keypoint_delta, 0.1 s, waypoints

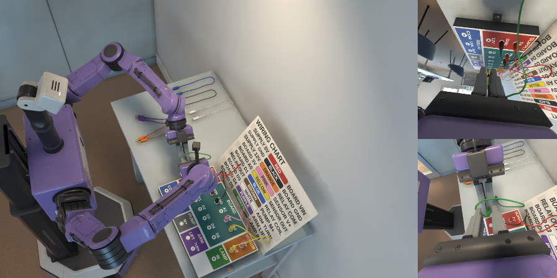R 5 1242 683, -22 71 67, 95 -1 32, 22. L -7 1289 719, 22 71 -67, 95 0 32, 10. Base. Camera 1454, 5 84 53, 100 -6 0

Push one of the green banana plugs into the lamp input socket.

R496530510496500498504500502 L500500501490499496509499502 B500500500
